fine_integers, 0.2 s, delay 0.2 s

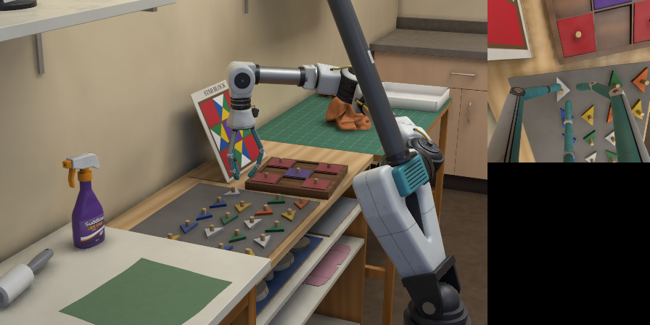R 676 -150 833, -1 0 -100, -88 47 1, 36, tips 0 -24 200, 21 12 200, -21 12 200. Base. Camera -509 1644 1590, 52 -79 -32, -84 -55 0
67632,-14971,83295,16124,-26824,-28,3568,0,-2445,19975,2077,1202,19977,-2114,1195,19968,0,0,0

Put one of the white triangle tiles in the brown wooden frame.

69479,-13331,80877,16166,-26917,5,3533,0,-2361,19890,2074,1188,19983,-2109,1182,19974,-2,-5,-2
